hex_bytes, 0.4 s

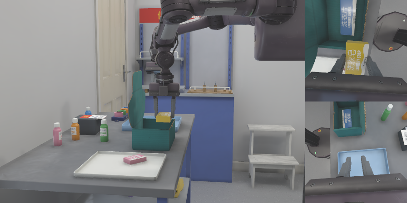R 16 173 1754, -8 86 -50, -99 0 15, 26. L 44 243 1363, 0 100 0, 99 0 -15, 51. Base. Camera 388, 0 14 99, 100 1 0

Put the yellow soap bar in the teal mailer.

7FA803800800800800C3FCE76CE83A80080080093B800800800
